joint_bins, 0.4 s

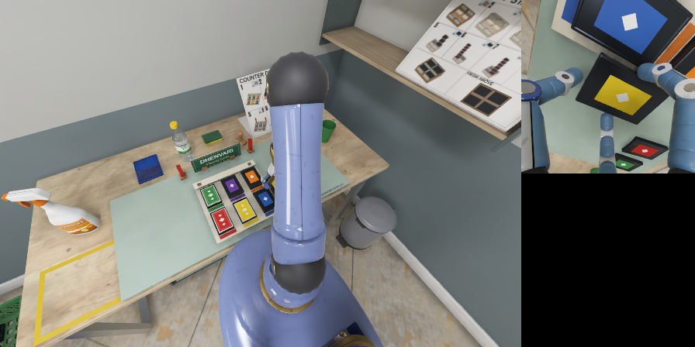R joints 20 29 -7 128 4 23 -30, 378 -168 68, -1 -3 -100, 100 -1 -1, 73, tips 0 -40 146, 41 21 147, -41 22 147. Torso joints 544. Base. Camera 5 116 780, 52 -28 -81, -47 -88 0

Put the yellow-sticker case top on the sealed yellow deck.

72 113 122 161 127 112 176 104 128 128 128 128 128 128 128 128 128 128 128 128 128
